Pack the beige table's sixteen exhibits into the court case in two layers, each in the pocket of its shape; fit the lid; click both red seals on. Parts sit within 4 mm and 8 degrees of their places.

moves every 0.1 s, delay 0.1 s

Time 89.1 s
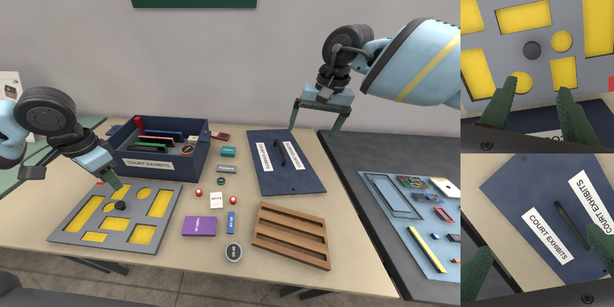C543 R562570345501600500407501536104e600525280 L418591310500600500412500547045e362541261 E506543

L500512486500491500500
L500505493
hold
hold
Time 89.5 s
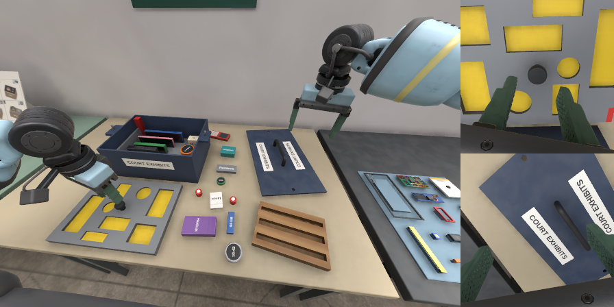C543 R562570345501600500407501536104e600525280 L418595305500600500407500536045e359543256 E506543

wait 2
L500511501
L500521501
L500524501
L500521501e501500502
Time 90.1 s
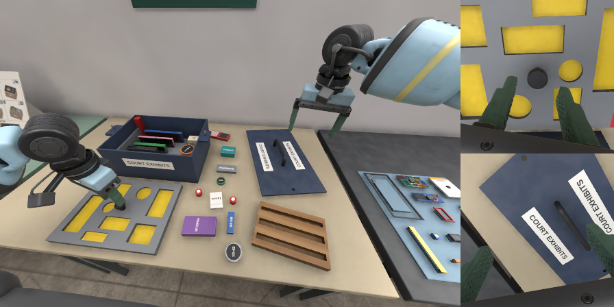C543 R562570345501600500407501536104e600525280 L418600305500600500407500536045e359545256 E506543

L500516500e501500501
L500510500
L500506500
hold
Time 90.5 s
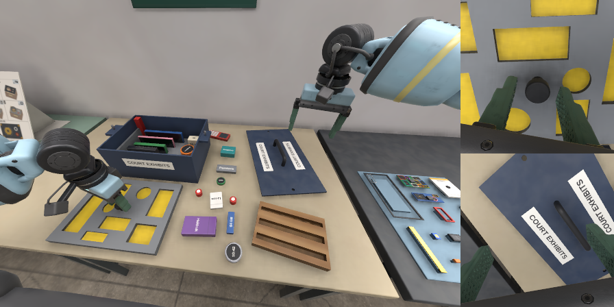C543 R562570345501600500407501536104e600525280 L418607305500600500407500536045e359546257 E506543

hold
L500499500499500500471
hold
hold
